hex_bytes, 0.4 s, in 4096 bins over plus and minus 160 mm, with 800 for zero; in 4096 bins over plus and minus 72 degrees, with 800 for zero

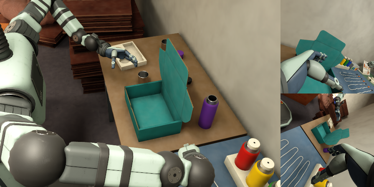R 144 643 352, 31 95 5, -15 0 99, 81, tips 13 -10 103, 18 89 104, 3 90 105, -11 90 102. L -61 676 853, 32 15 -93, -95 0 -33, 81, tips 13 10 103, 18 -89 104, 3 -90 105, -11 -90 102. Base. Camera 1673, 1 71 71, 100 -1 0

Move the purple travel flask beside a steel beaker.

7FC80C7FD8008008000008008008008008008008008008008008008007FB7FC7F7800800800000800800800800800800800800800800800800B8F9BB966
